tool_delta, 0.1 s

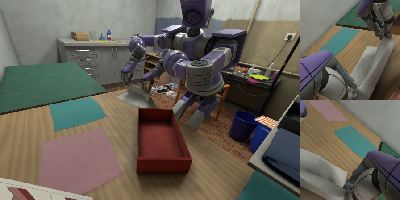R -115 330 849, 0 100 0, -67 1 -75, 0, tips 12 38 124, 21 49 125, 4 51 126, -13 47 122. L 11 329 748, -1 100 0, 94 1 33, 0, tips 14 -39 125, 20 -52 126, 3 -50 125, -13 -47 121. Base. Camera 406, 4 46 89, 100 -8 0

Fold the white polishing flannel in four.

R494514479500500501500t505520493i499489496m501492496r500500500 L497483479499501501500t502479492i499514494m501505497r500500500 B500500500
